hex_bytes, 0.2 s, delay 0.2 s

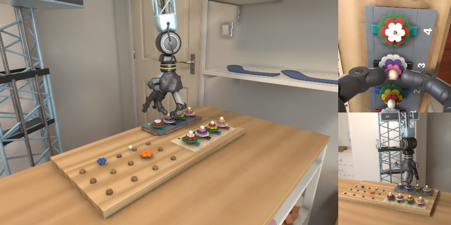R -5 304 853, 0 100 0, -71 0 71, 21, tips 0 -24 158, 30 114 165, 0 20 160, -30 117 164. Camera 373, 0 32 95, 100 1 0

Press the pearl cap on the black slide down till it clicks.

7FE7FF7B5800800800DCA8008008008008087F08008008008007FD800
